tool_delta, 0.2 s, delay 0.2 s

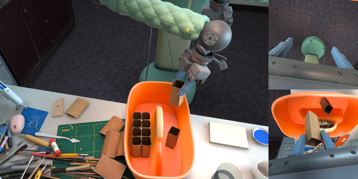R 156 536 505, -37 93 -9, 21 -1 -98, 44. L 326 510 794, 0 100 0, -98 0 20, 110. Camera 797, 0 74 68, 100 0 0

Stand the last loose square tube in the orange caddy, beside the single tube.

R540499591501490497499 L500500500
